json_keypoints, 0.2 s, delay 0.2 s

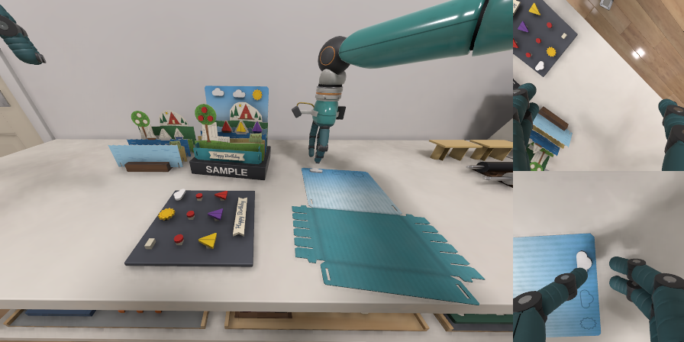R 586 -306 45, -1 0 -100, 92 -38 -1, 23, tips 0 -21 146, 12 20 147, -12 19 146. L 436 221 272, 0 0 -100, -42 91 0, 126, tips 0 75 145, 12 -74 147, -12 -74 147. Base. Head -15 30. Camera 195 -23 249, 84 -22 -50, -26 -97 0
{"right": {"points": [586.3, -306.0, 165.2, 565.7, -297.7, 45.3, 605.4, -314.1, 45.0], "thumb": [0.0, -20.6, 145.6], "index": [11.5, 19.8, 147.2], "middle": [-11.5, 19.3, 146.5]}, "left": {"points": [436.2, 221.1, 392.2, 405.3, 287.2, 272.2, 466.9, 154.8, 272.2], "thumb": [0.0, 75.1, 145.5], "index": [11.5, -74.0, 146.6], "middle": [-11.5, -74.0, 146.6]}, "base": [0.0, 0.0, 0.000], "head": [-0.258, 0.522]}

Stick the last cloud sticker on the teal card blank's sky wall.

{"right": {"points": [574.9, -292.4, 170.9, 552.4, -285.4, 51.0, 595.5, -299.4, 50.7], "thumb": [0.0, -22.6, 145.6], "index": [11.5, 20.8, 146.2], "middle": [-11.5, 21.3, 146.5]}, "left": {"points": [436.7, 221.0, 391.6, 405.7, 287.2, 271.6, 467.3, 154.7, 271.6]}, "base": [-0.1, 0.0, 0.000]}
